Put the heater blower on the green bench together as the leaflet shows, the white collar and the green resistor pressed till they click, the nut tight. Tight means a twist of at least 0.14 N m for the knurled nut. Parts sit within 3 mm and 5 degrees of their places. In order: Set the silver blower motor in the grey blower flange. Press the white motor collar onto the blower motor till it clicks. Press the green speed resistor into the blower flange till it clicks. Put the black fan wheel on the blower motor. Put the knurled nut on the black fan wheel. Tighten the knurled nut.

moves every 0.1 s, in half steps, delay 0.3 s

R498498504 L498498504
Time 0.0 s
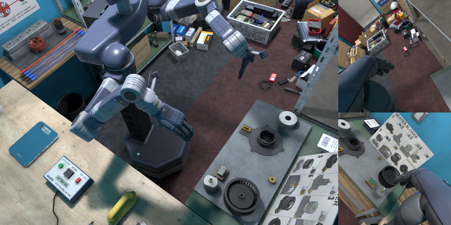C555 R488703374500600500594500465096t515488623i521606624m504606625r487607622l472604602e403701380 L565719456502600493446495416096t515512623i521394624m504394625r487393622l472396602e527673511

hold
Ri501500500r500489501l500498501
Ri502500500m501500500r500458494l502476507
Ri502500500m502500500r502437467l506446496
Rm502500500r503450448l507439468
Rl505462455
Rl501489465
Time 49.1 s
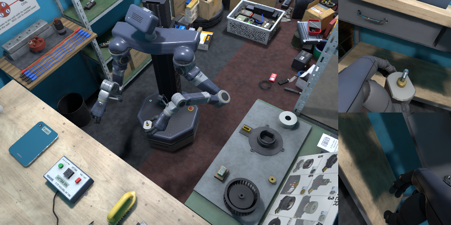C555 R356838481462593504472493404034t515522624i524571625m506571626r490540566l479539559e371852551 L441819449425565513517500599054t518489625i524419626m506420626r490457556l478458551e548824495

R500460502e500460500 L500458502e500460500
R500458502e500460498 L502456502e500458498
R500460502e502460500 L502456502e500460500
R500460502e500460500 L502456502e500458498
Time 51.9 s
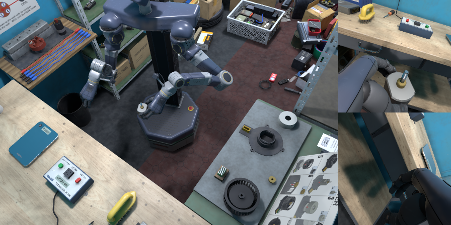C555 R356795481462593504472493404034t515522624i524571625m506571626r490540566l479539559e371810551 L441776449425565513517500599054t515489625i524420626m506419626r490457556l478458551e548782495

R500460504e500460500 L500458502e500460498
R500458504e498460498 L500456502e500458498
R500458502e500460500 L502456502e500460500
R500458502e500458500 L502454504e500458500
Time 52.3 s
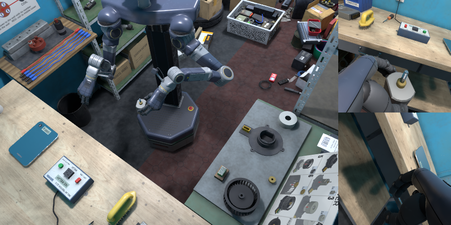C555 R356787481462593504472493404034t515522624i524571625m506571626r490540566l479539559e371801551 L441767449425565513517500599054t515489625i524420626m506419626r490457556l478458551e548773495

R500458502e500458500 L502456504e500458498
R500458502e500460500 L500456502e500458498
R500458502e498458498 L500454502e500456496
R500460504e500460500 L500456502e500458498
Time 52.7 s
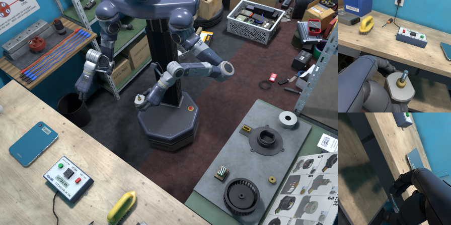C555 R356778481462593504472493404034t515522624i524571625m506571626r490540566l479539559e371792551 L441758449425565513517500599054t515489625i524420626m506420626r490457556l478458551e548765495

R500460504e500460500 L502458502e500460500
R500458502e500460500 L502456504e500460500
R500458502e500458498 L502454504e500458498
R500462502e502460502 L500458502e500460498
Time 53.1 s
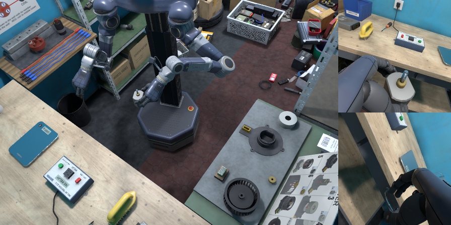C555 R356769481462593504472493404034t515522624i524571625m506571626r490540566l479539559e371783551 L441749449425565513517500599054t515489625i524420626m506420626r490457556l478458551e548755495

R500468504e510464508 L500466502e500464504
R500478504e510474510 L500476504e500474506
Re504488504
hold
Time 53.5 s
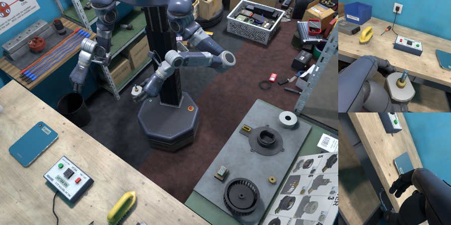C555 R356760481462593504472493404034t515522624i524571625m506571626r490540566l479539559e372775552 L441741449425565513517500599054t515489625i524420626m506420626r490457556l478458551e548747496

hold
hold
hold
hold
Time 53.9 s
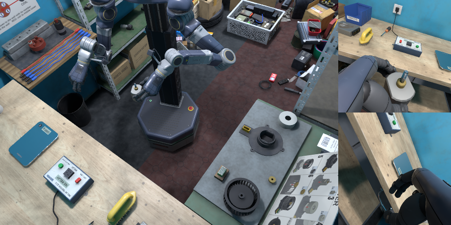C555 R356759481462593504472493404034t515522624i524571625m506571626r490540566l479539559e373771553 L441739449425565513517500599054t515489625i524420626m506420626r490457556l478458551e548744497

L502494502 B501501503
B503502510
B506504518
B509506526
B511508534
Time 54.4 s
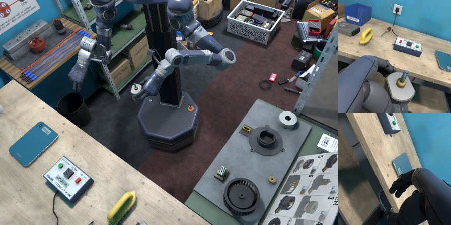C555 R356759481462593504472493404034t515522624i524571625m506571626r490540566l479539559e373771553 L441739449425565513517500599054t515489625i524420626m506420626r490457556l478458551e548744497

B513509541
B516511548
B518512554
B519514560
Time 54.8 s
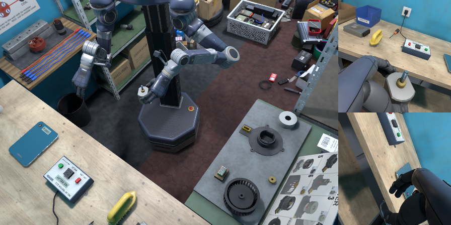C555 R364759469462593501480493402034t515522624i524571625m506571626r490540566l479539559e376771542 L451739444424565507509500600054t515489625i524420626m506420626r490457556l478458551e555744500

B521515566
B523517571
B523518574
B524518577
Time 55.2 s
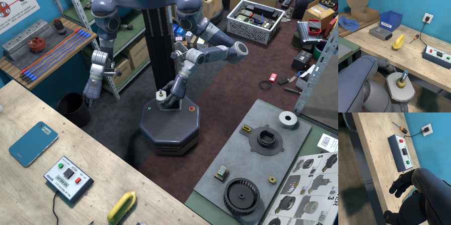C555 R384759447463593495496493400034t515522624i524571625m506571626r490540566l479539559e384771521 L474739437424565494493500600054t515489625i524420626m506420626r490457556l478458551e567744509

B525518579
B526519581
B526520582
L500496504 B526520582
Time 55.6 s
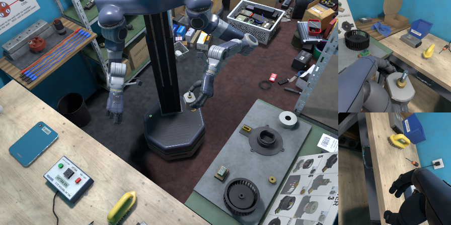C555 R417759423465593487518493402034t515522624i524571625m506571626r490540566l479539559e400771495 L507739433427565478470500596054t515489625i524420626m506420626r490457556l478458551e582744524

B525519581
B525519579
B524518576
B523517573
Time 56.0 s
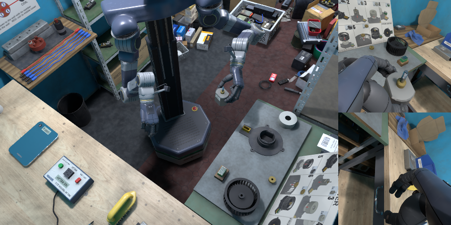C555 R459759405469593478542493410034t515522624i524571625m506571626r490540566l479539559e425771471 L544739437435565460448500585054t515489625i524420626m506420626r490457556l478458551e593744544

R498498502 B522516569
B521515564
B519514558
B516512552
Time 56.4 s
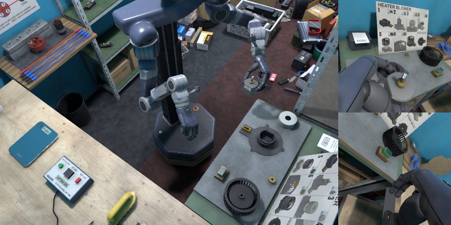C555 R496759399474593472560493420034t515522624i524571625m506571626r490540566l479539559e453771455 L573739448445565447431500573054t515489625i524420626m506420626r490457556l478458551e600744565

B514510546
B513509539
B511507532
B508505524
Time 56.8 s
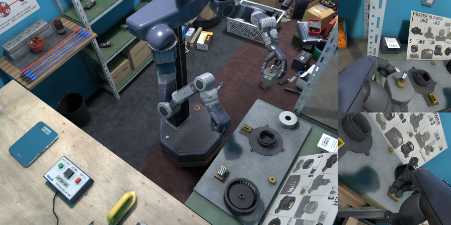C555 R535759401480593468575493434034t515522624i524571625m506571626r490540566l479539559e476771447 L599739464457564437418500557054t515489625i524420626m506420626r490457556l478458551e601744582

B505503515
B502502507
hold
hold
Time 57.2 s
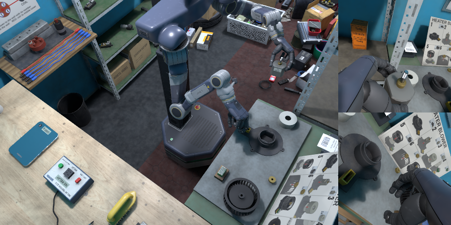C555 R553759405484593466581493442034t515522624i524571625m506571626r490540566l479539559e490771444 L611739475463564433412500548054t515489625i524420626m506420626r490457556l478458551e600744591

hold
hold
hold
hold
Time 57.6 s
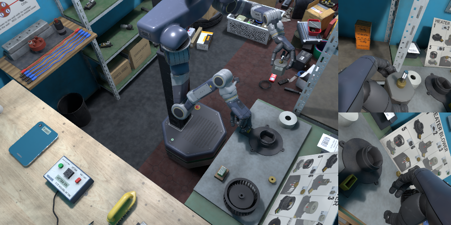C555 R554758405484593465582493443034t515522624i524571625m506571626r490540566l479539559e492771444 L611739476464565432412500547054t515489625i524420626m506420626r490457556l478458551e600744593

hold
R496498496502504496500t500499500i500502500m500502500 L492498494
R494498490504508490500t500490500i500510500m500510500 L489502484
R493496480507514482500t500482500i500518500m500518500 L481510469500502500500
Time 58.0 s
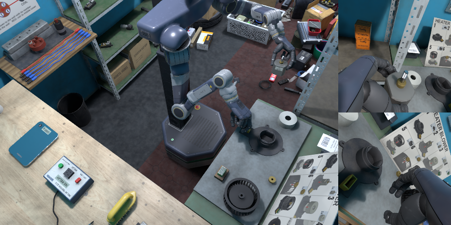C555 R555759405484593466582493443034t515522624i524571625m506571626r490540566l479539559e492771444 L612739476464565433412500547054t515489625i524420626m506420626r490457556l478458551e600744593

R491492472509520476500t500476500i500523500m500524500 L478516459
R489492470511522474500t500478500i500518501m500521500 L474520453500502498500
R489492468511524472500i500510500m500513499 L474522451502502498500e518510453
R489490470511524472500i500506499 L474526453502502500500e514510457
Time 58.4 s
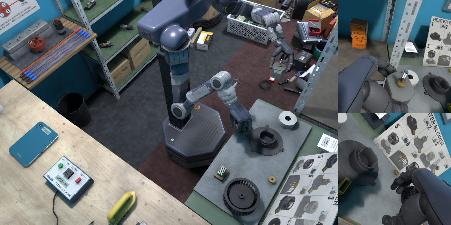C555 R554758402491595470576488437060t515510624i524585626m507585626r490540566l479539559e491772445 L609741471464565433412500548054t515489625i524420626m506420626r490457556l478458551e602745589

R489490470511524472500 L474528455500502500500e506514458
R489490470509524472500 L474528455500502500500e502518458
R491490470509524472500 L474528455500502500500e502516456
R489490470511524472500i500503499 L476530457500502498500e500516458
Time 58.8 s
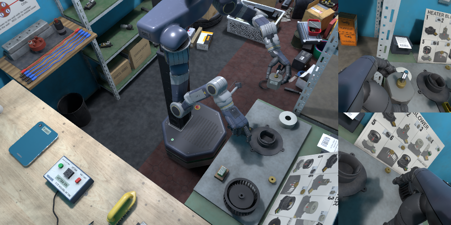C555 R553756395506598479560480423093t515492624i524598627m507602625r490540566l479539559e490772447 L604748460463566434413500549054t515489625i524420626m506420626r490457556l478458551e605748579

R489490470511522470500 L476532457500502498500e498516460
R489490470511524470500 L478532457500502500500e495514462
R491492472511524472500 L478534459500502500500e493512462
R491492472511524472500 L478536461500502500500e493512464
